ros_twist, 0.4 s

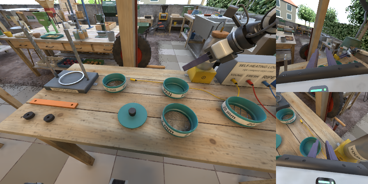R 583 -178 987, 48 42 -77, 66 -75 0, 30. L 425 394 1247, 80 -59 -10, -51 -76 41, 30. Base. Camera 152 9 1216, 71 8 -70, 11 -99 0

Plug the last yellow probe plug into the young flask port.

right_twist: {linear: {x: 0.018, y: 0.230, z: -0.003}, angular: {x: 0.01, y: 0.00, z: 0.63}}
right_gripper: {position: 0.030}
left_twist: {linear: {x: 0.000, y: 0.000, z: 0.000}, angular: {x: 0.00, y: 0.00, z: 0.00}}
left_gripper: {position: 0.030}
cmd_vel: {linear: {x: 0.000, y: 0.000}, angular: {z: 0.000}}
